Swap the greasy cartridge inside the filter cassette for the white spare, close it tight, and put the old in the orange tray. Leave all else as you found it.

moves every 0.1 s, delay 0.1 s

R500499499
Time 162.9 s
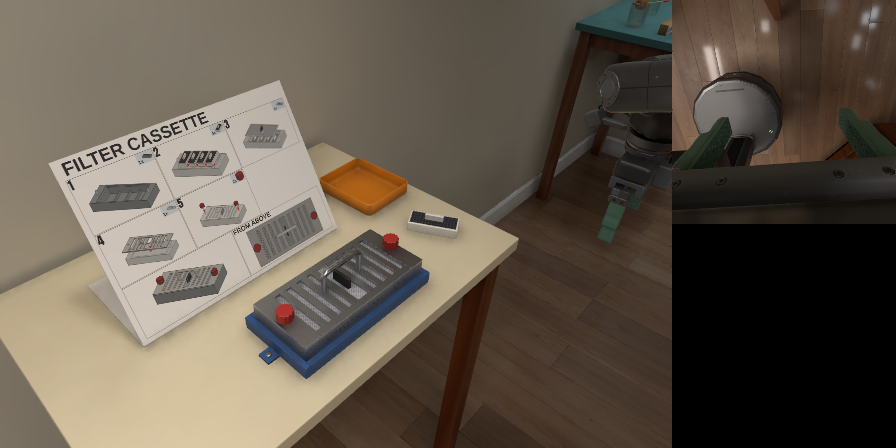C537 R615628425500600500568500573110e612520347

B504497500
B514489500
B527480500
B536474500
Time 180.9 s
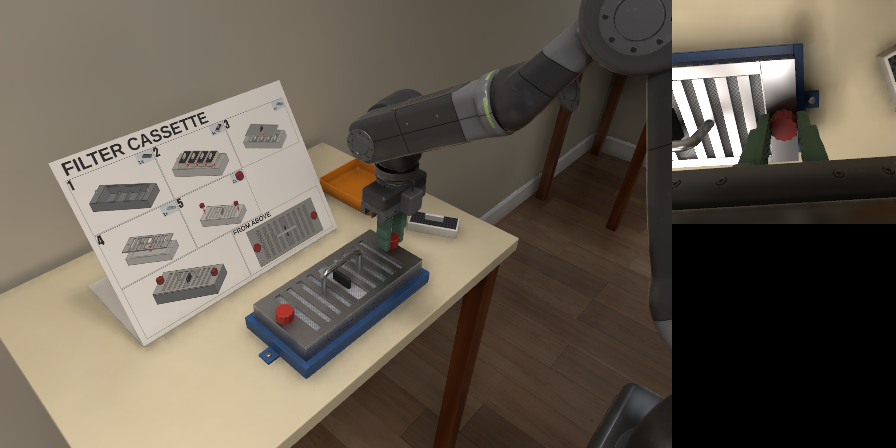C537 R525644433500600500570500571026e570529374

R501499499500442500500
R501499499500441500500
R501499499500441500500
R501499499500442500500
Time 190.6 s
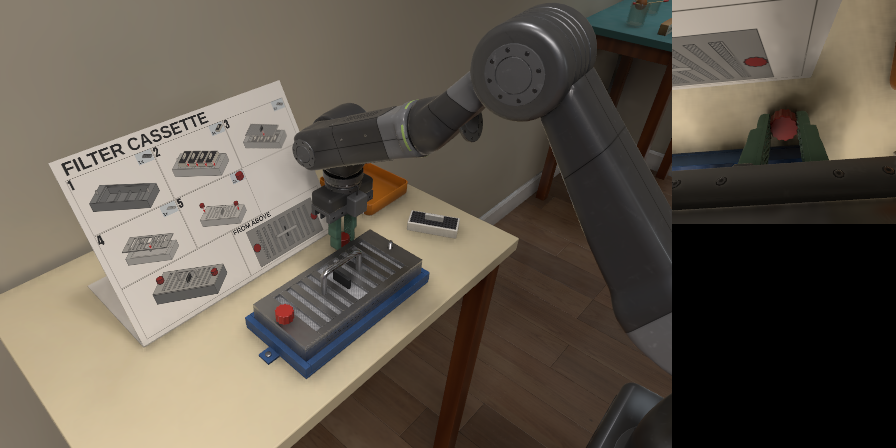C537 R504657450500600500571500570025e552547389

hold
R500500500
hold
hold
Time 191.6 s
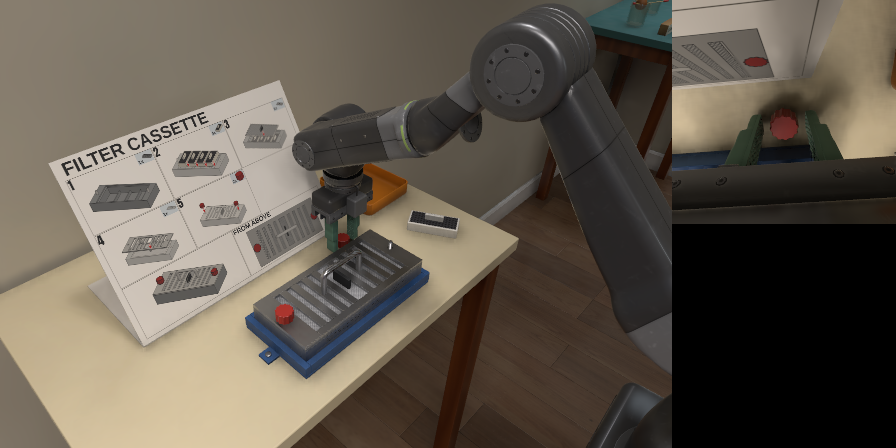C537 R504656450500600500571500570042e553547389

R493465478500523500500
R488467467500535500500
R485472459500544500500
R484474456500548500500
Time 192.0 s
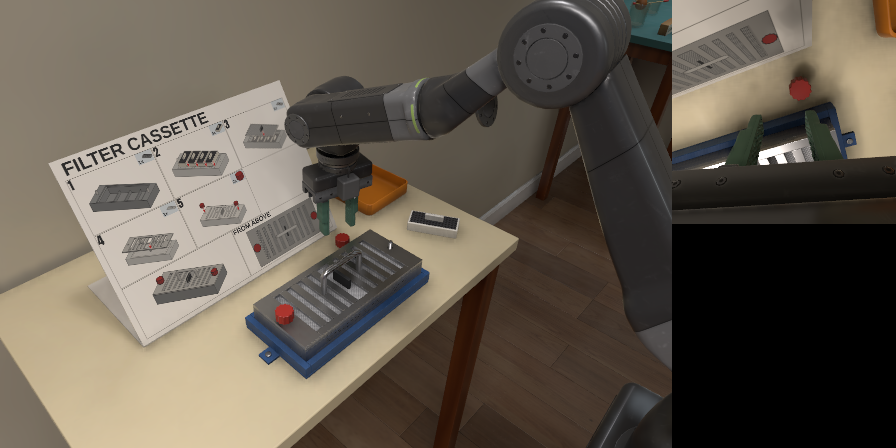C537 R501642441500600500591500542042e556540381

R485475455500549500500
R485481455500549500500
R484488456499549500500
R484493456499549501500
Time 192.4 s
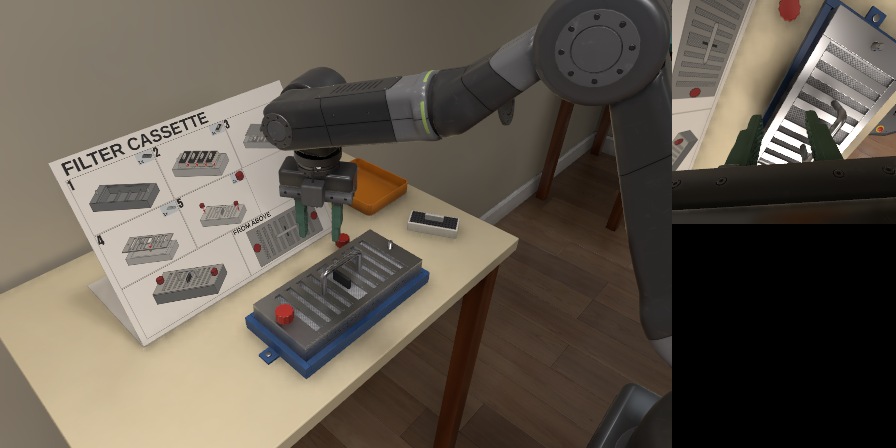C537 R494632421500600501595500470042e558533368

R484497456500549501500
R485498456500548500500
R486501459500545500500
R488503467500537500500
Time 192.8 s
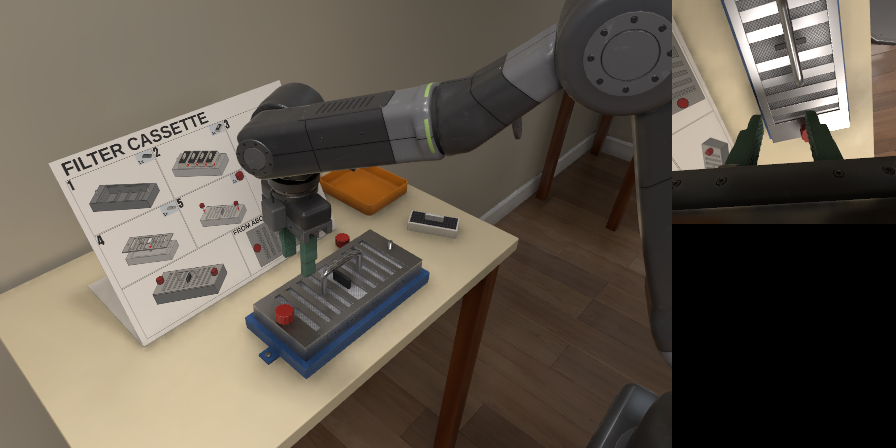C537 R486630402500600500550500413042e558531359

R492504476499528501500
R496506487499516501500
R500506495500506500500
R501504499
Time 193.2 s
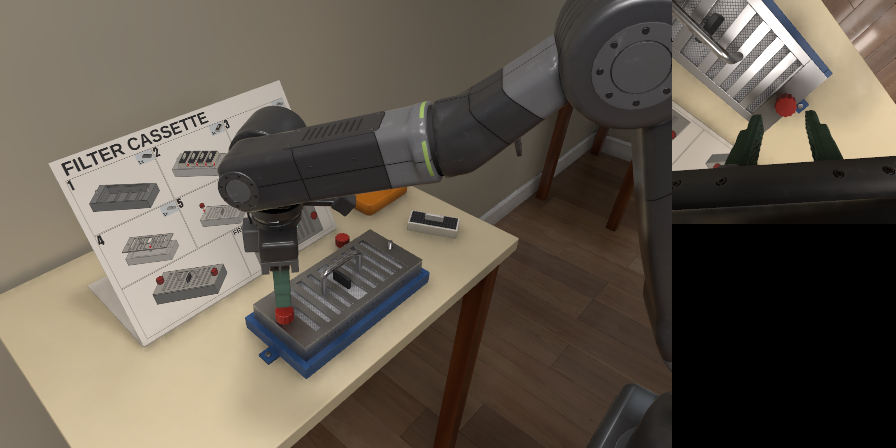C537 R482632391500600500509500400042e556532355

R501501499
hold
hold
hold
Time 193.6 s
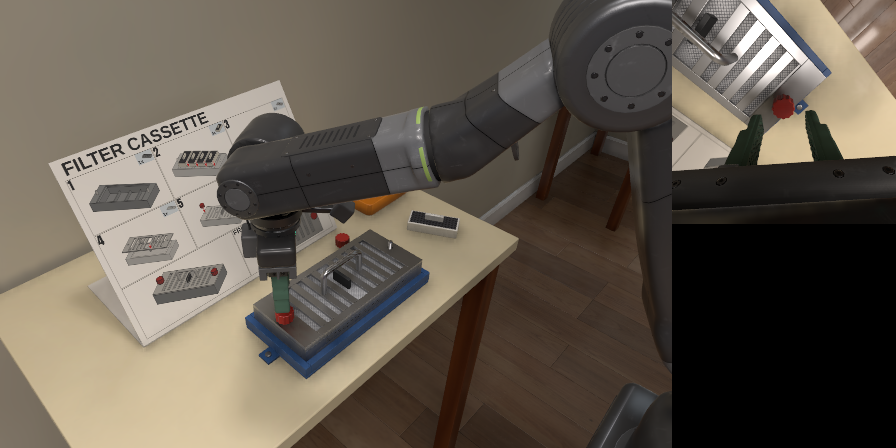C537 R482633391500600500507500400042e555532354

hold
hold
R502499501
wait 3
R501508500500500500496
R501518500
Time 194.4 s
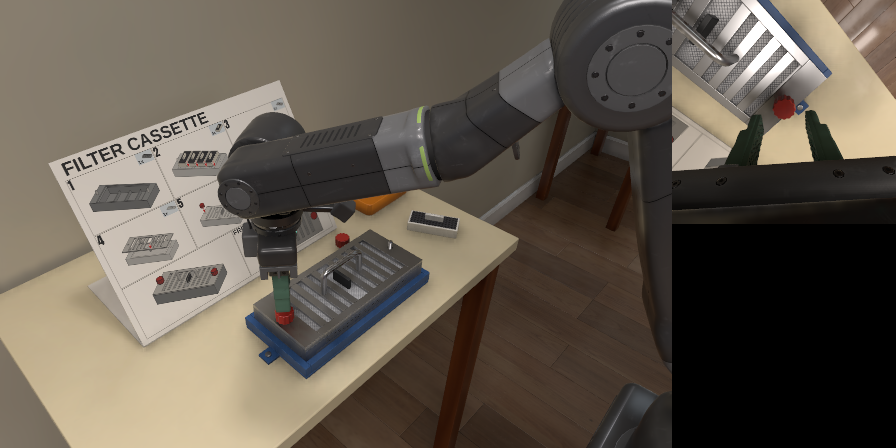C537 R482633391500600500508500400042e556532354

R501521500
R502518500
R502513500
R501508500
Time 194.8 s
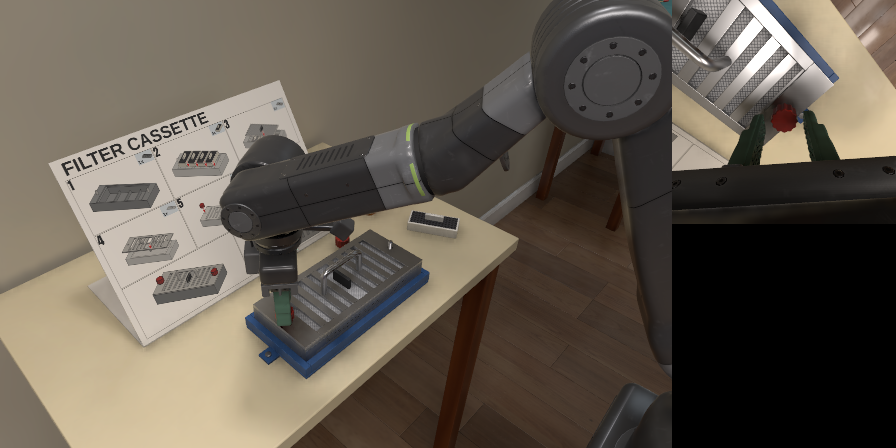C537 R482642391501600500508500400038e552534355

R501504500
R501502500500500501476
hold
hold
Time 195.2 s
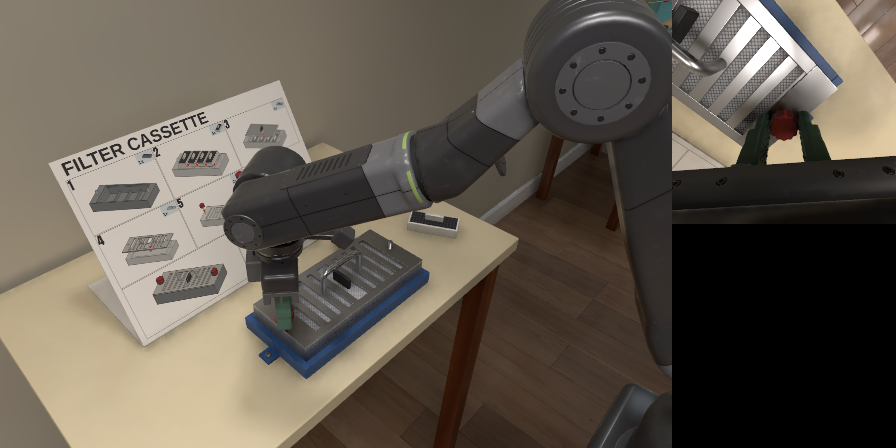C537 R482644391500600500508500400026e551535356

hold
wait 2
R501499500500476500500
R501499500500452500500
R501499500500444500500
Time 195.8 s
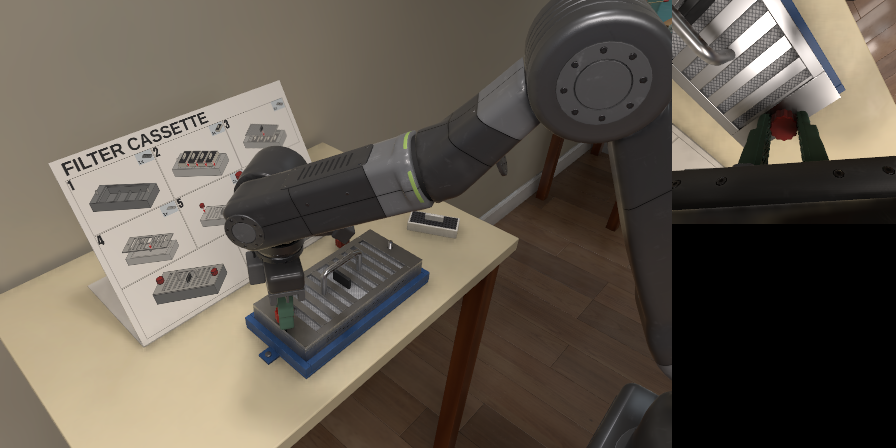C537 R482644391500600500532500405026e551535356

R501499500500442500500
R501499500500441500500
R501499500500442500500
R501499500500442499500
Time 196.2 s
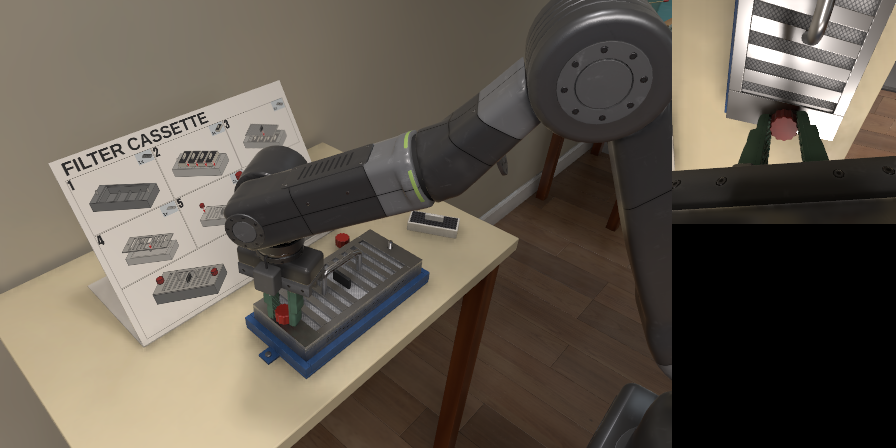C537 R482644391499600500594501465026e551535356

R501499500500441499500
R501499500500441500500
R501499500500442500500
R502499500500442500500
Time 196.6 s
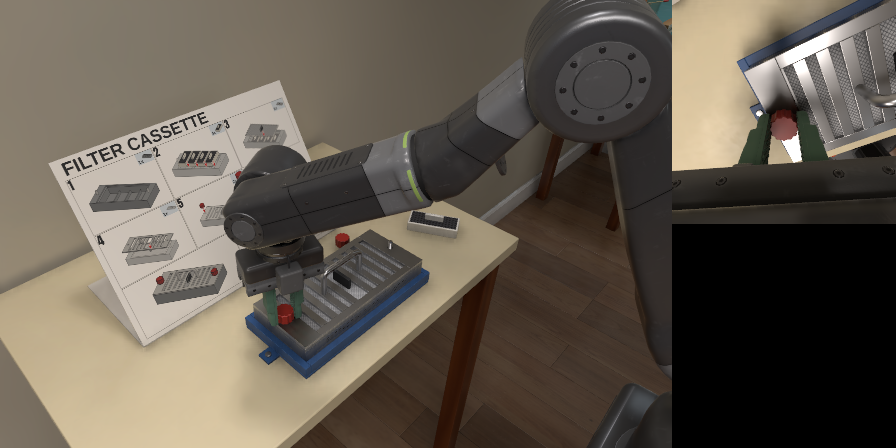C537 R482644391500600500585500552026e551535356

R502499500500442500500
R502499500500441500500
R501499500500441500500
R501499500501442500500
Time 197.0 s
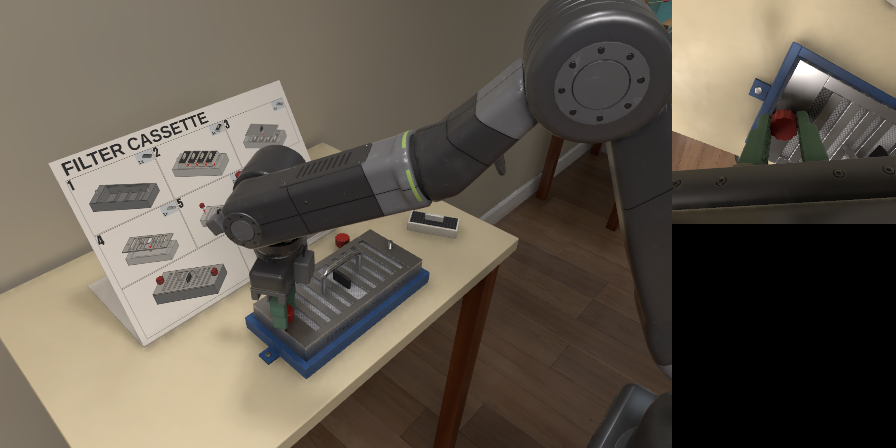C537 R482644391500600499524501597026e551535356

R501499500501442500500
R501499500500442500500
R501499500500441501500
R501499500500441501500
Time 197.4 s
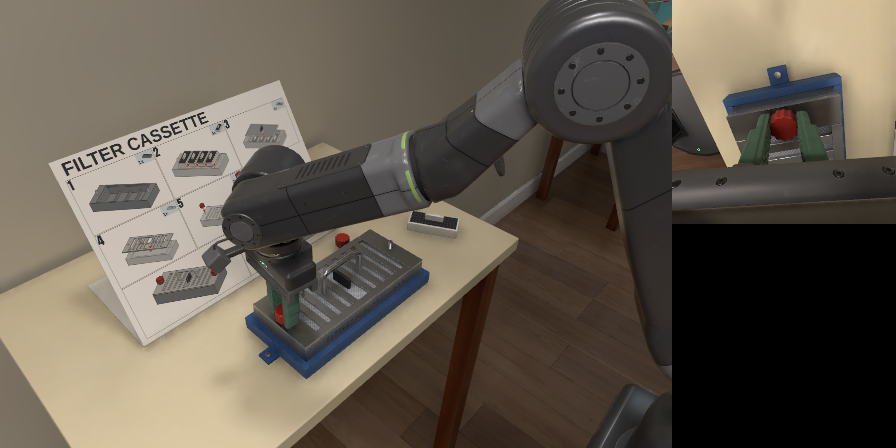C537 R482644391501600500439501579026e551535356

R501499500500442500500
R501499500500442500500
R501499500500443500510
R501499500500452500500
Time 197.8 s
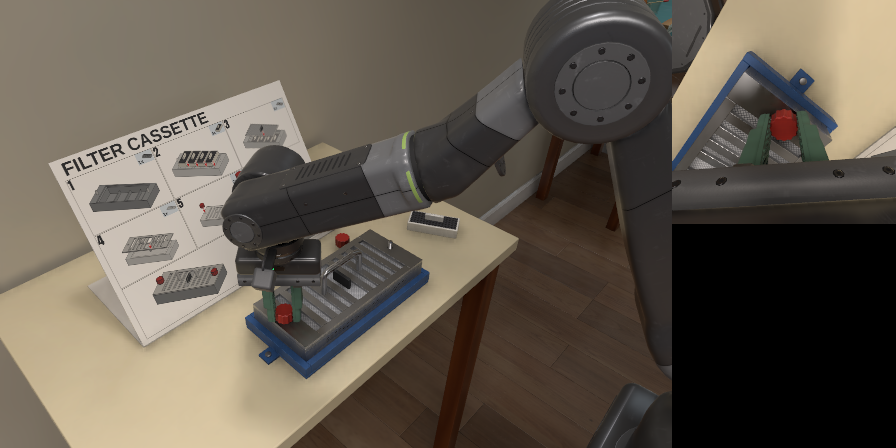C537 R482644391501600500400501491025e551535356

R501499500500469500500
R501499500500505500500
R501499500500539500500
R502500500500554501500
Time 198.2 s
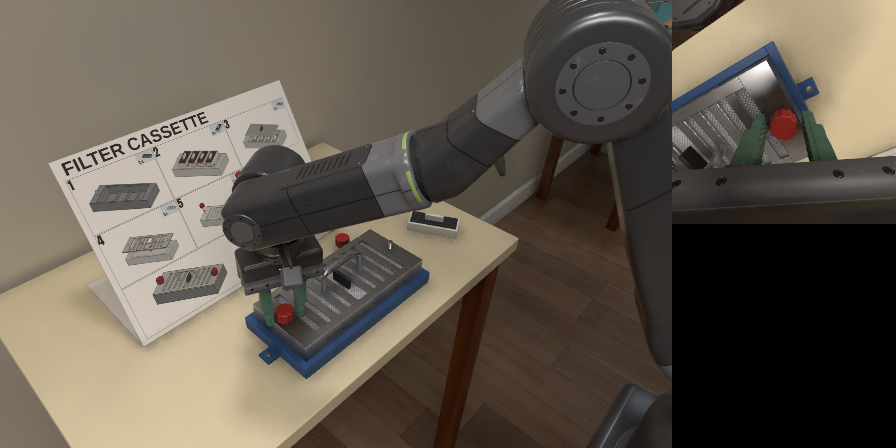C537 R482644391501600500404501472035e551535356

R502499500500558501500
R501499500500559500500
R501499500500558500500
R501499499500558500500
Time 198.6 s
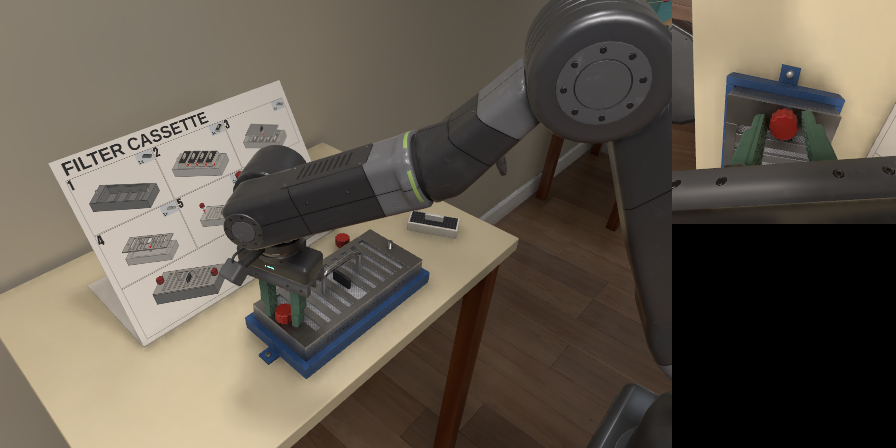C537 R482644391500600500412500548035e551535356

R502499499500559500500
R501500500500558500500
R501499500500558500500
R501499500500559500500
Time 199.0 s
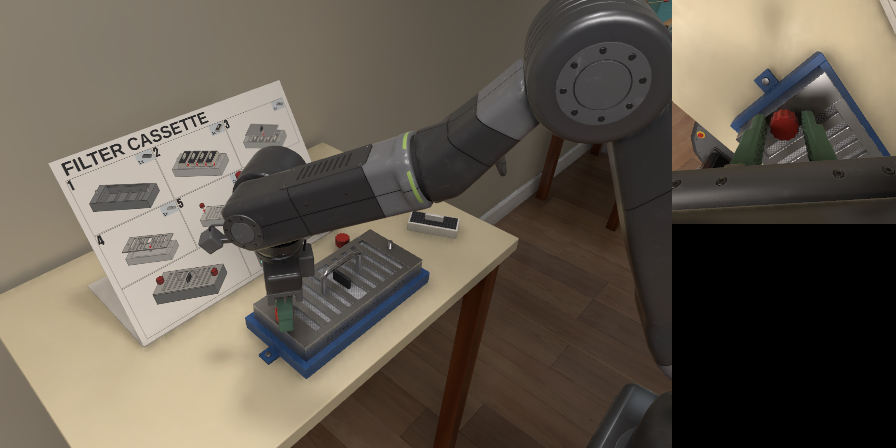C537 R482644391500600500482500598035e551535356

R501499500500558500500
R501499500500558501500
R502499500500559501500
R502499500500558500500
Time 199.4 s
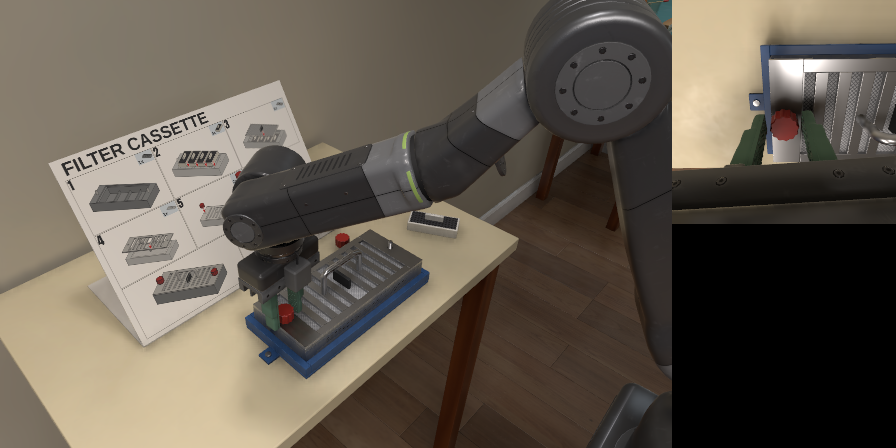C537 R482644391500600500574500567035e551535356

R501500500500558500500
R501500500500558500500
R501499500500558501500
R501499500500559501500
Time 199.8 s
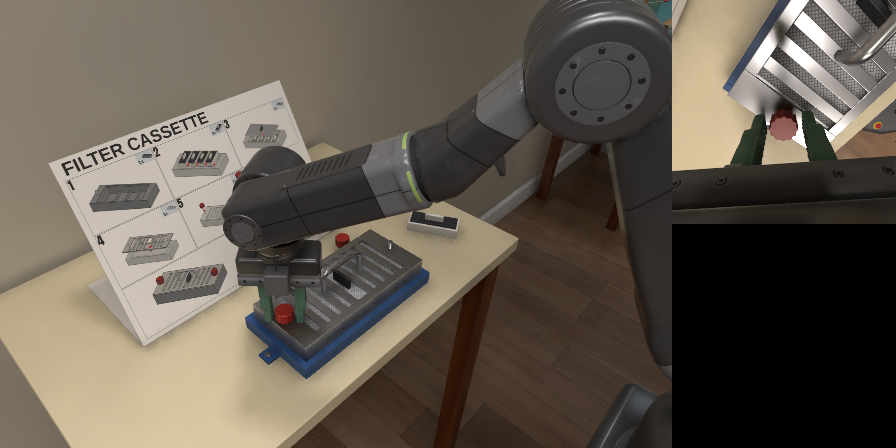C537 R482644391500600500599500485035e551535356

R501499500500559500500
R501499500500558500500
R501499500500556500479
R502499500500547500500
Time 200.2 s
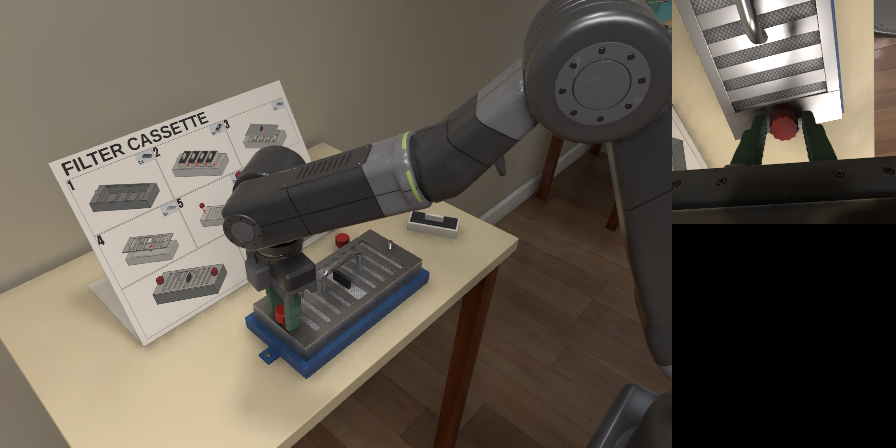C537 R482644391500600500550500413035e551535356

R501499500500535500500
R501499500500520501500
hold
hold
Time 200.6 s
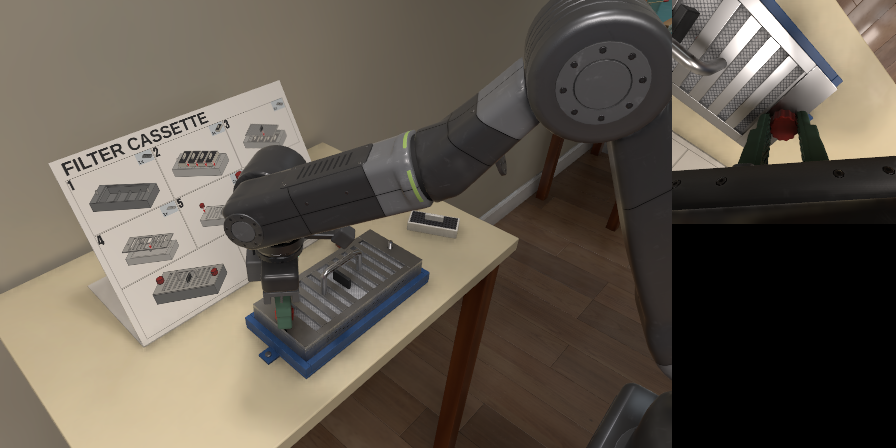C537 R482644391500600500508500400026e551535356

hold
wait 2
R501499500500476500500
R501499500500452500500
R501499500500444500500
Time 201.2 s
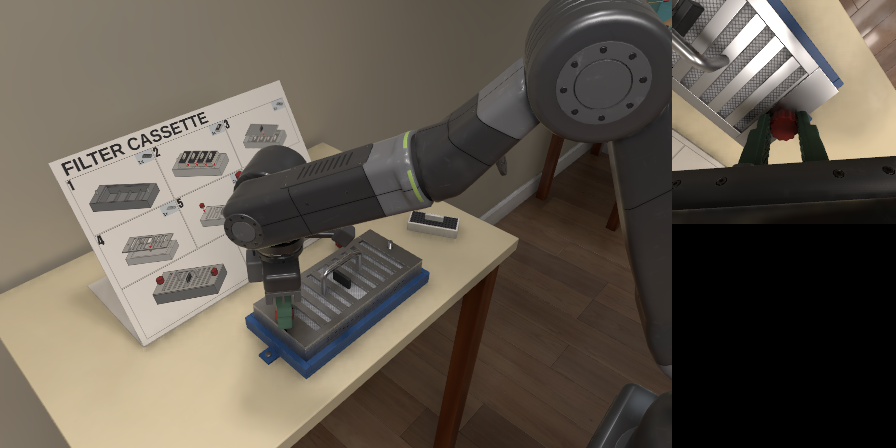C537 R482644391500600500522500403026e551535356

R501499500500442500500
R501499500500441500500
R501499500500442500500
R501499500500442500500
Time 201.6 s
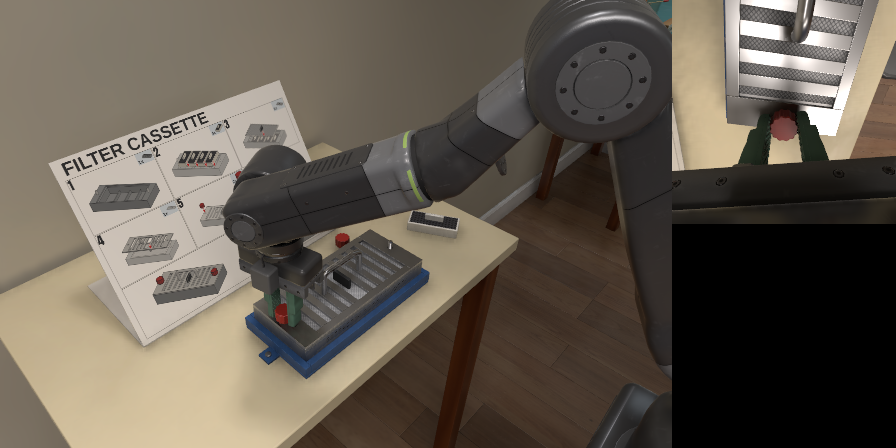C537 R482644391500600500589500455026e551535356

R501499500500441500500
R501499500500441500500
R501499500500442500500
R501499500500442500500
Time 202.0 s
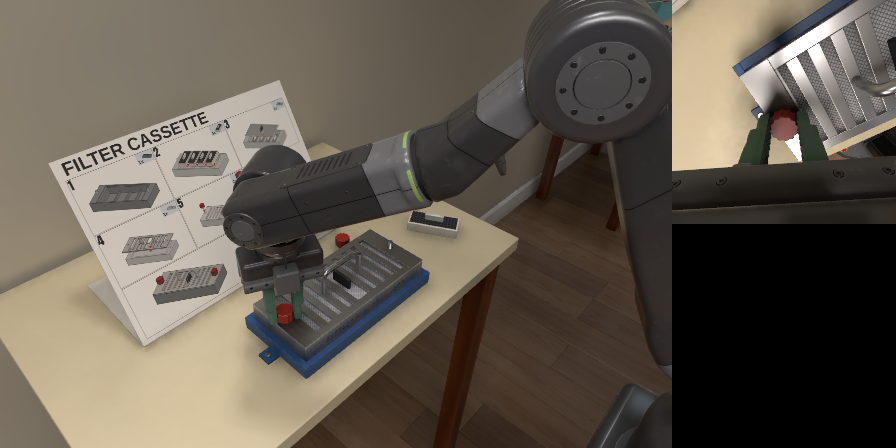C537 R482644391500600500595500532026e551535356

R501499500500442500500
R501499500500442500500
R501499500500441500500
R501499500500441500500
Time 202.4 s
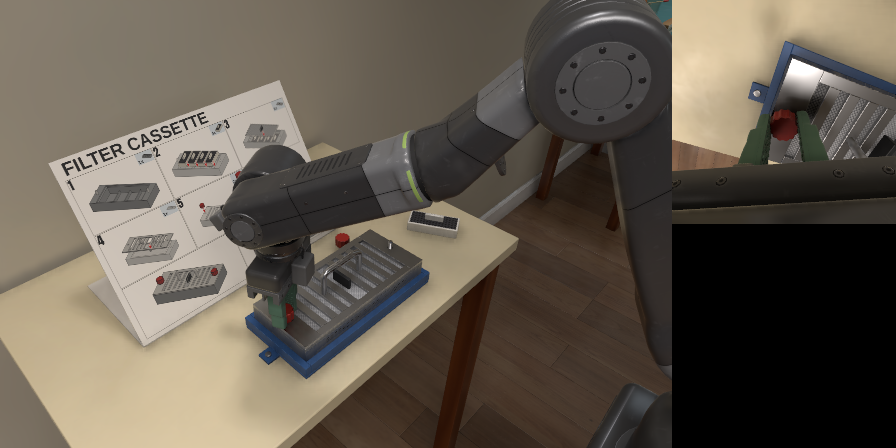C537 R482644391500600500524500597026e551535356

R502499500500442500500
R502499500500442500500
R501499500500441500500
R501499500500441500500
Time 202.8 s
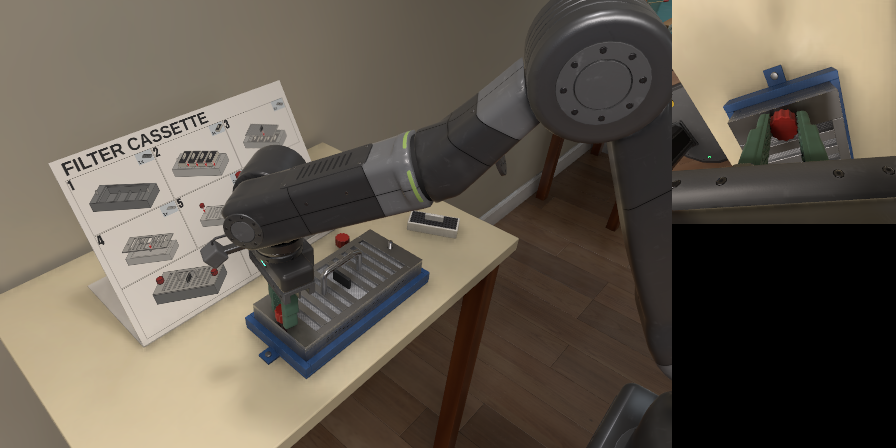C537 R482644391500600500439500579026e551535356

R501499500500442500500
R501499500500442500500
R501499500500443500510
R501499500500453500500
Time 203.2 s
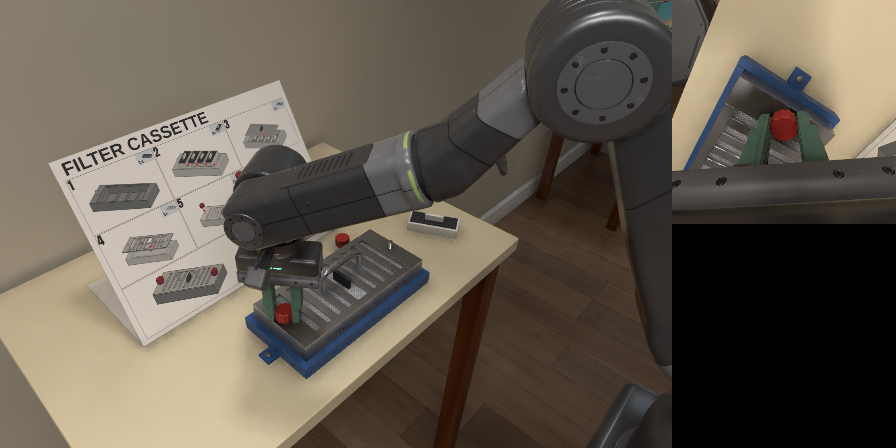C537 R482644391500600500400500502026e551535356

R501499500500469500500
R501499500500504500500
R502499500500539500500
R502499500500555500500
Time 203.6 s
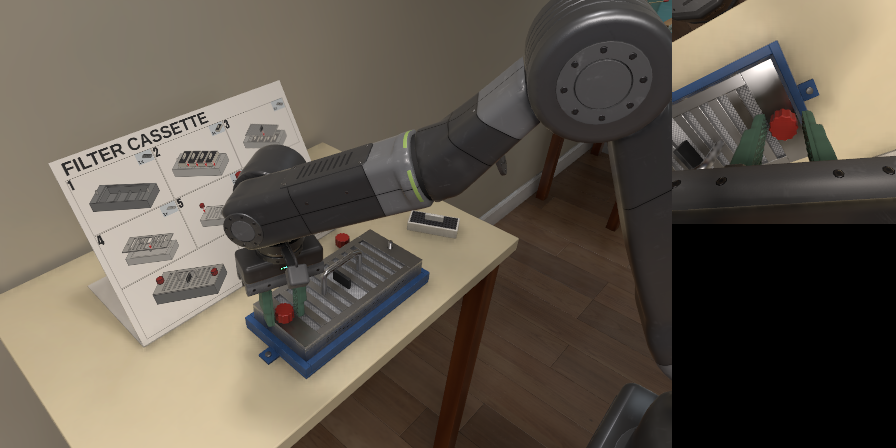C537 R482644391500600500407500464036e551535356

R501499500500558500500
R501499499500558500500
R501499499500558500500
R502499500500558500500
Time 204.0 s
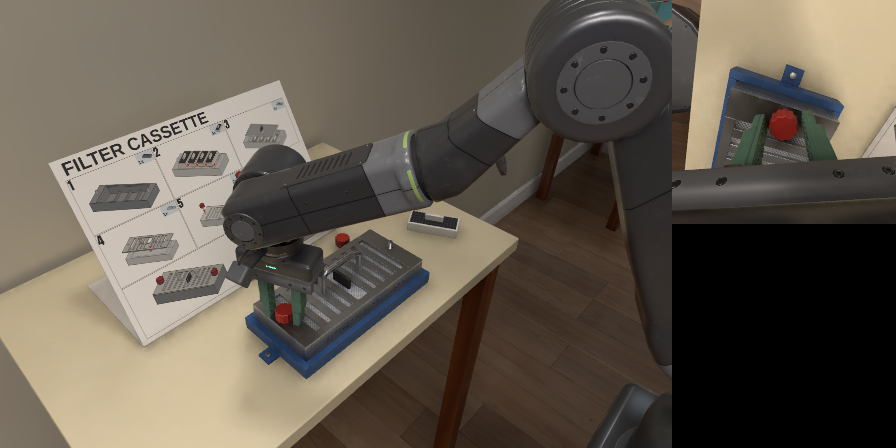C537 R482644391500600500412500547036e551535356

R502499500500559500500
R501499500500559500500
R501499500500558500500
R501500500500558500500
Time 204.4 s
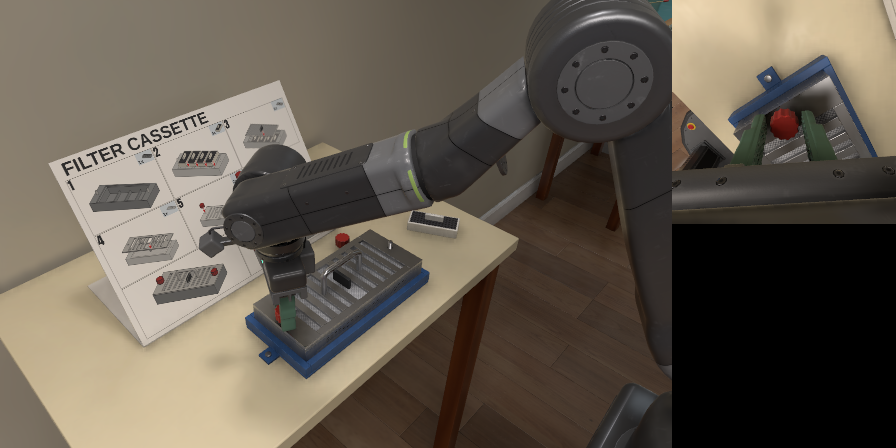C537 R482644391500600500482500598036e551535356

R501499500500558500500
R501499500500558501500
R501499500500559501500
R502499500500559500500
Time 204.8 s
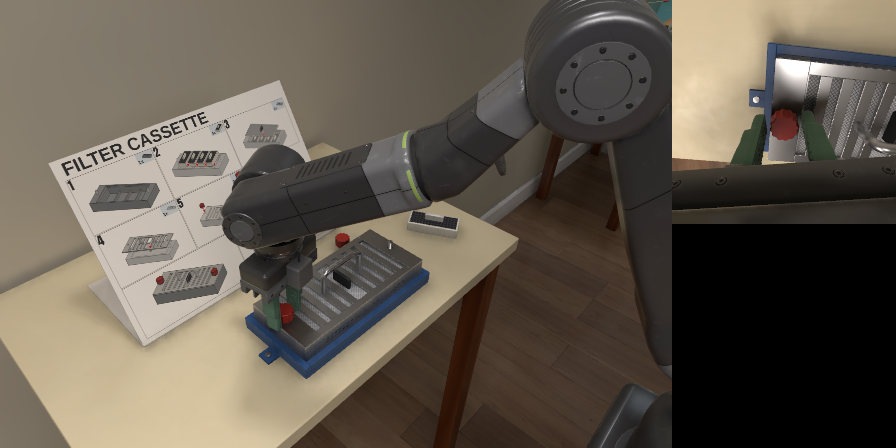C537 R482644391500600500557500582036e551535356

R501499500500558500500
R501499500500558500500
R501499500500558500500
R501500500500558501500
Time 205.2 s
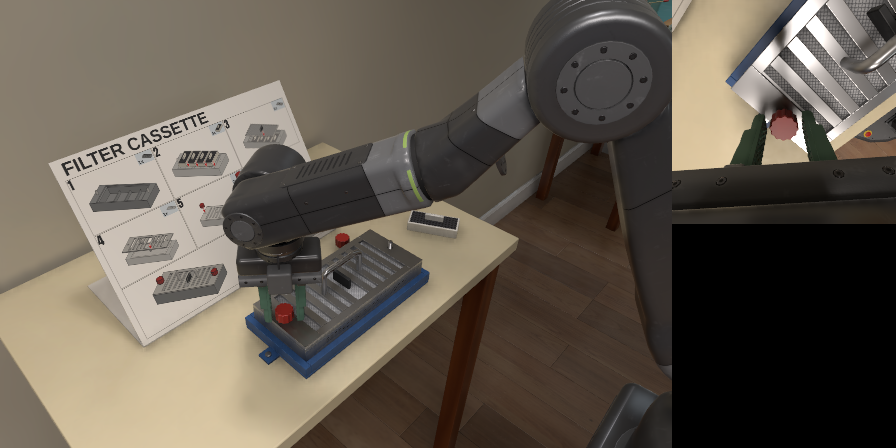C537 R482644391500600500600500495036e551535356

R501500500500559501500
R502499500500559500500
R501499500500556500479
R501499500500547500500
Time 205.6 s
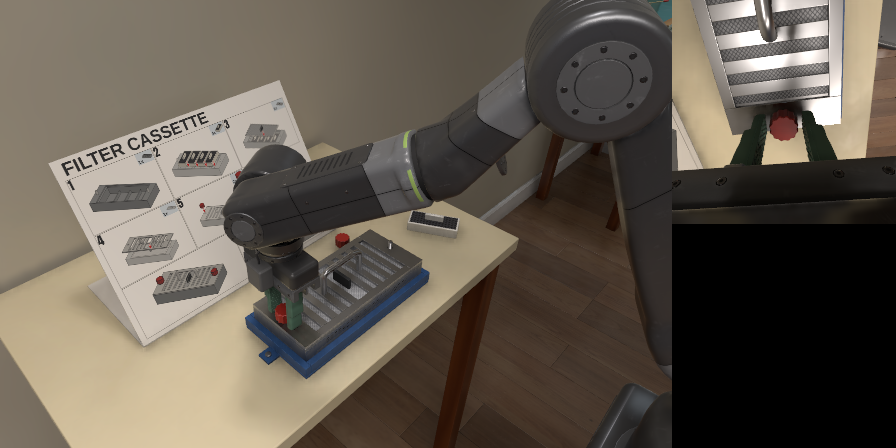C537 R482644391500600500558500419036e551535356

R501499500500535500500
R501499500500519500500
R501499500500506500500
hold
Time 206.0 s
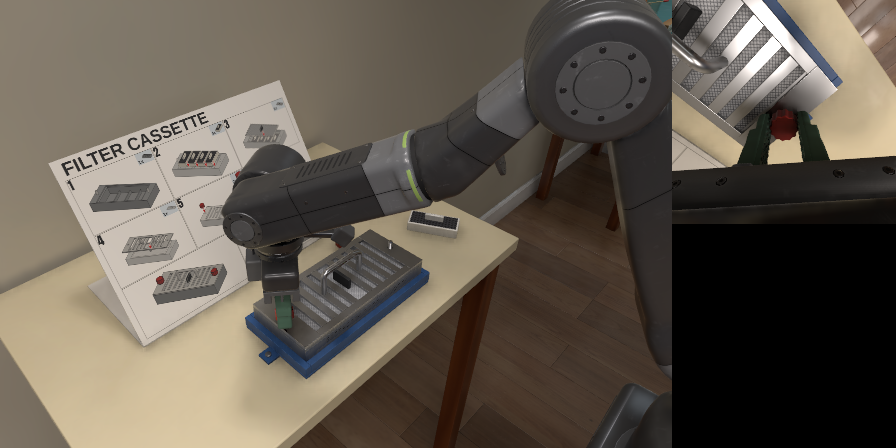C537 R482644391500600500508500400026e551535356

hold
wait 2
R501499500500476500500
R501499500500452501500
R501499500500444501500
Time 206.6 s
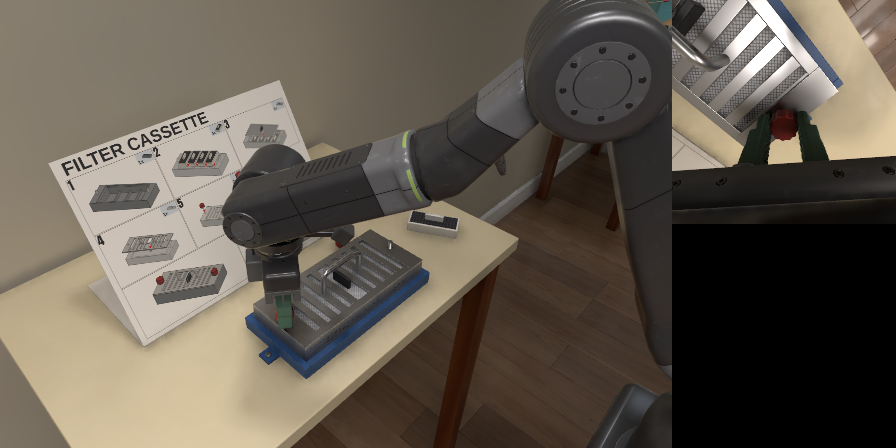C537 R482644391500600500523500403026e551535356

R501499500500443500500
R501499500500442500500
R501499500500441500500
R501499500500441500500
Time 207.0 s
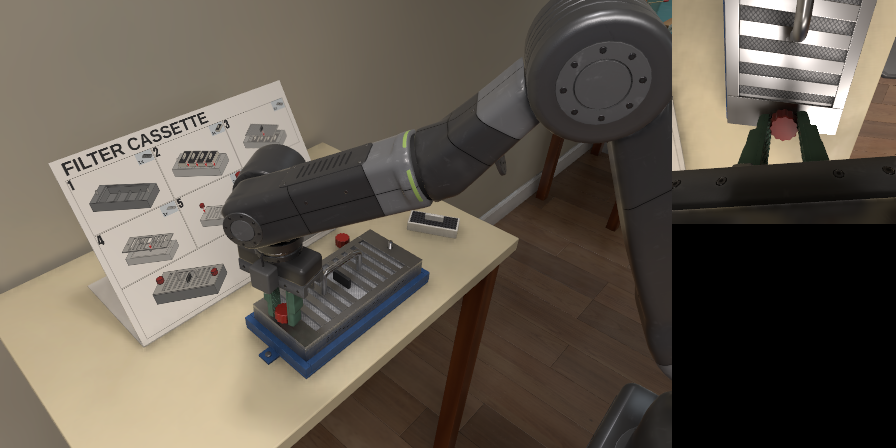C537 R482644391500600500589500455026e551535356

R502499500500442501500
R502499500500442500500
R501499500500441500500
R501499500500441500500
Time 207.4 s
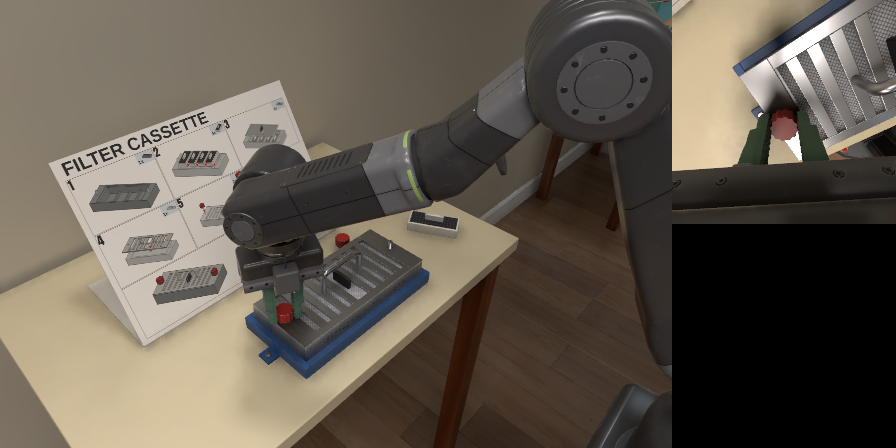C537 R482644391500600500591500542026e551535356

R501499500500442500500
R501499500500442500500
R502499500500442500500
R502499500500442500500
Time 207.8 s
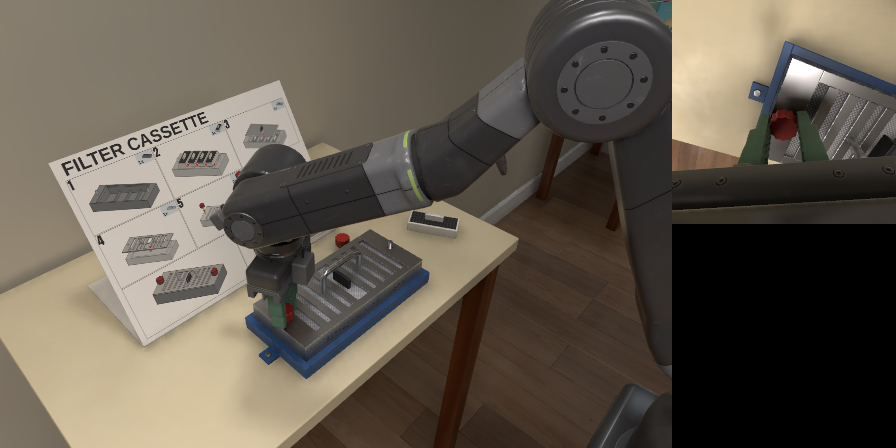C537 R482644391500600500524500597026e551535356

R502499500500441500500
R502499500500441500500
R501499500500442500500
R501499500500442500500
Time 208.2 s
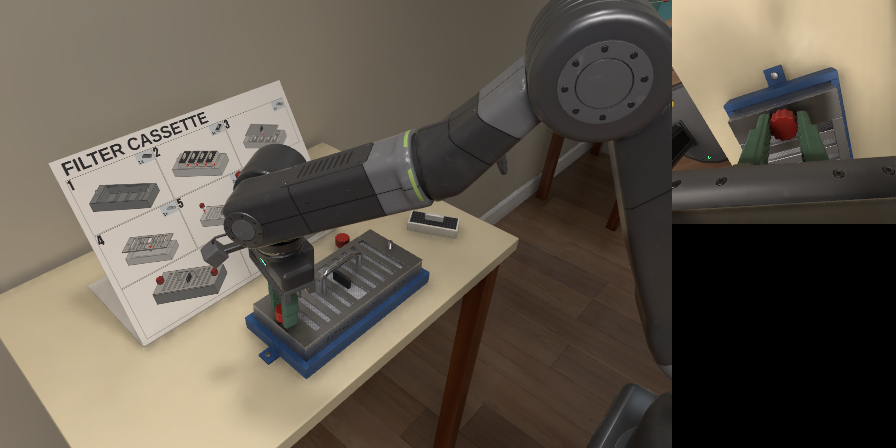C537 R482644391500600500439500579026e551535356

R501499500500441500500
R502499500500441500500
R502499500500444500510
R502499500500453500509
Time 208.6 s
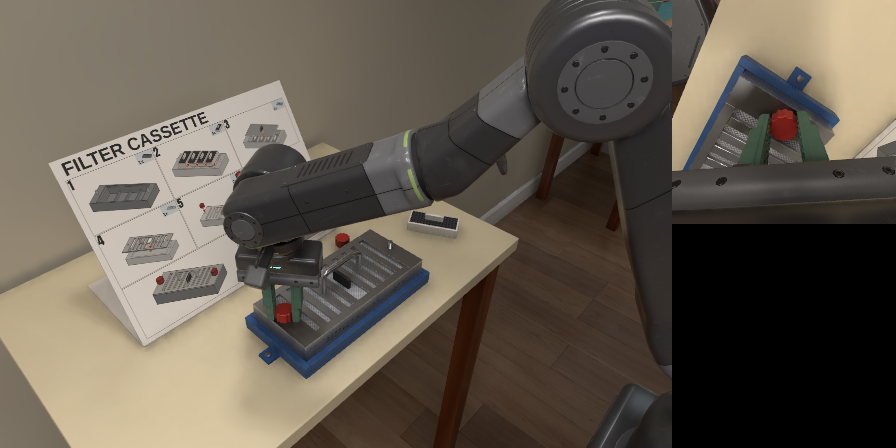C537 R482644391500600500400500501026e551535356

R502499500500468500500
R502499500500504500500
R502499500500539500500
R501499500500555500500
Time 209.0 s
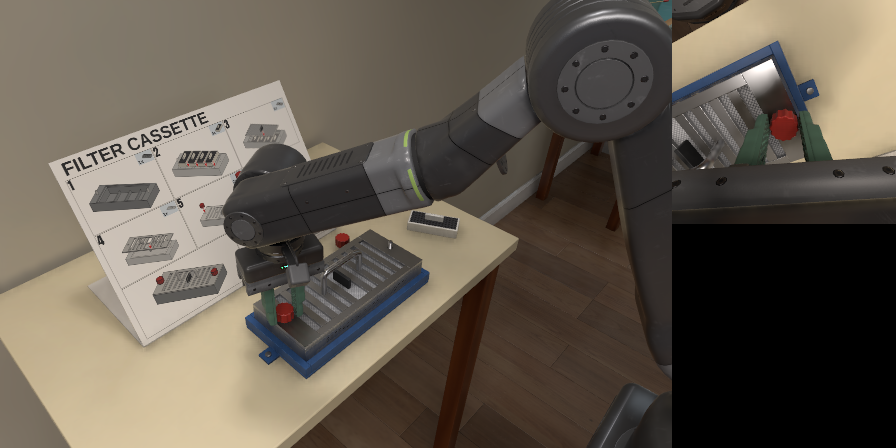C537 R482644391500600500407500463036e552535356

R501499500500558500500
R501499500500558500500
R501499499500559500500
R501499499500559500500
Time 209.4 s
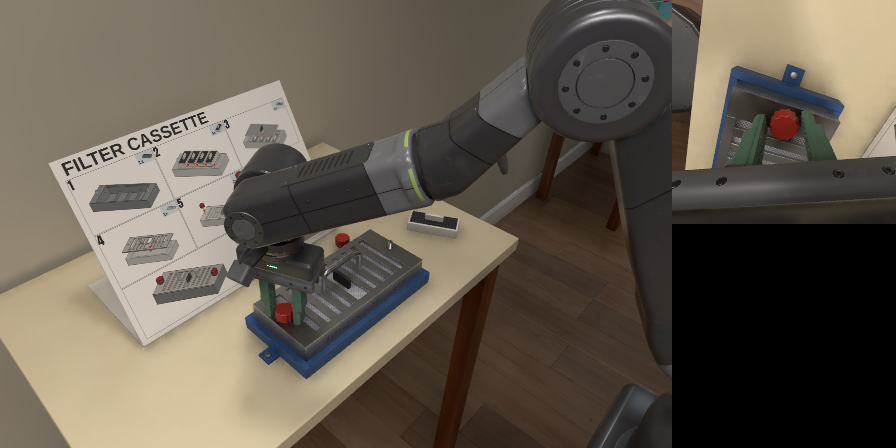C537 R482644391500600500412500547035e552535356

R501499500500558500500
R501499500500558500500
R501499500500558500500
R501499500500558500500
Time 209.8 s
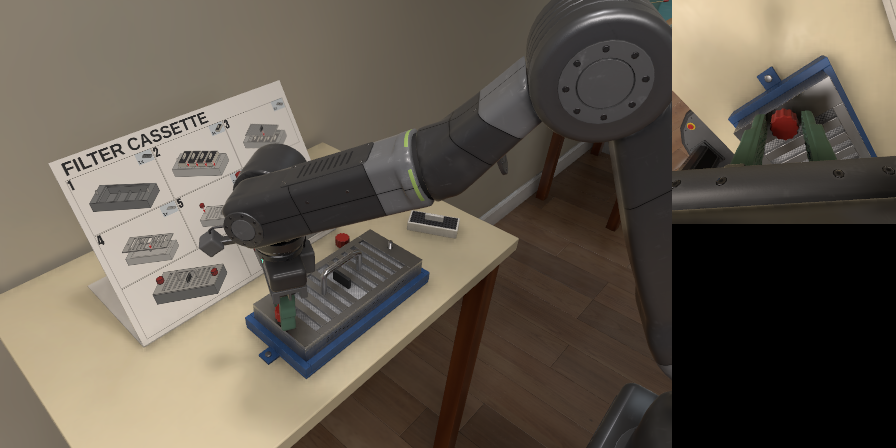C537 R482644391500600500482500598035e551535356

R501500500500559500500
R501500500500559500500
R501499500500558500500
R501499500500558501500
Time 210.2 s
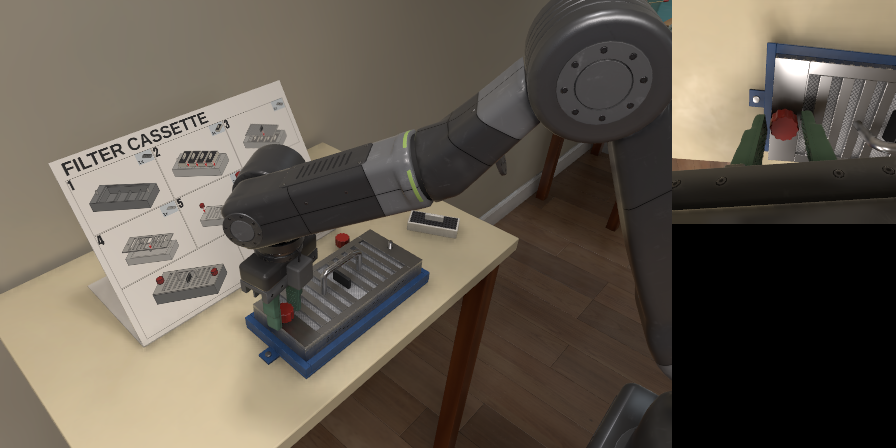C537 R482644391500600500566500575035e551535356

R501499500500558501500
R502499500500558500500
R502499500500559500500
R501499500500559500500
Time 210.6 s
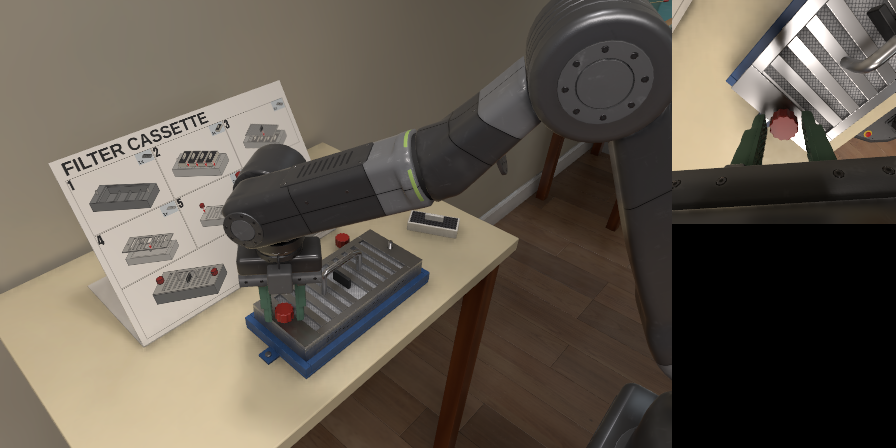C537 R482644391500600500600500496035e551535356

R501499500500558501500
R501499500500558501500
R501499500500557500480
R501499500500547500500
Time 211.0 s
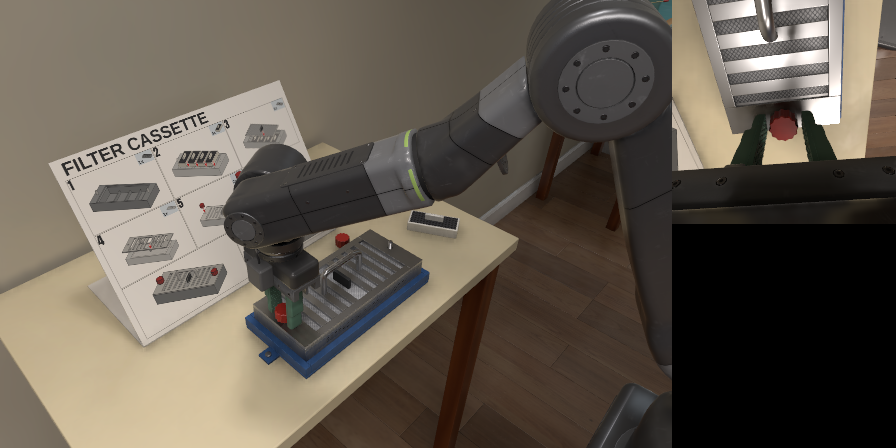C537 R482644391500600500559500419035e552535356

R501499500500535500500
R502499500500519500500
R501500500500506500500
hold
